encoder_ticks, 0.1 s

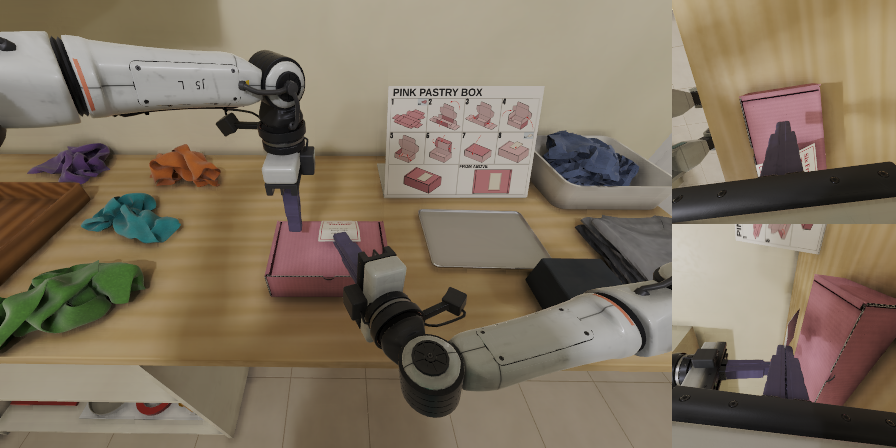R joints 68 32 -106 129 158 80 -169, 492 -8 143, 92 35 -20, -21 0 -98, 0. L joints 108 14 -113 71 -67 80 -39, 544 82 135, 0 0 -100, 100 0 0, 0. Torso joints 371. Base. Camera 152 0 505, 73 1 -69, 1 -100 0
2826,2409,840,3517,3849,2963,123,0,3274,2212,766,2854,1281,2953,1601,0,371,0,0,2048

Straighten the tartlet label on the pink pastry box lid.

2827,2413,841,3518,3849,2958,124,0,3274,2212,766,2854,1281,2953,1602,0,371,0,0,2048
